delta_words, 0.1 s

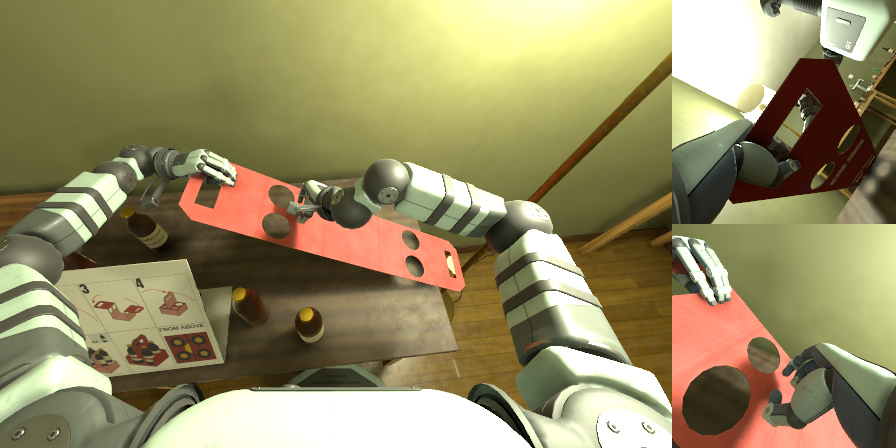R -83 501 360, -54 84 0, -4 -2 100, 13, tips 14 21 90, 14 57 91, 6 36 62, -8 34 55. L -227 448 394, 81 59 -5, -58 80 15, 0, tips 13 -32 103, 18 -41 105, 4 -40 103, -9 -38 102. Base. Head 0 57. Camera 735, 0 84 54, 100 0 0

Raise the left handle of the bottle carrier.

R right 55 down 20 near 3 tipaway 3 ccw 11 tipright 5 close 3t501503499i500496498m500500499r500500500 L left 7 up 1 away 1 tipnear 1 cw 1 tipright 1t504469483i498521488m500506496r501504498 B500500500
